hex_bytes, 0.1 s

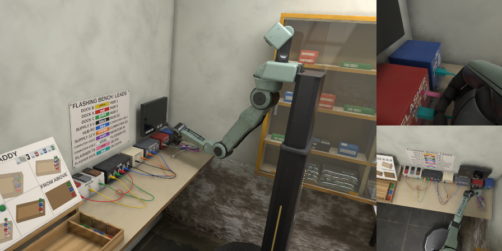R -82 783 1907, -51 82 25, 49 4 87, 0, tips 21 45 128, 25 63 131, 8 54 77, -14 51 69. Base. Camera 817, 2 31 95, 100 -7 0

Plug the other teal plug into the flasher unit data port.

7EC8067F1800800800FEA7FA7C08147ED8538147FA8048288007FE81B800800800
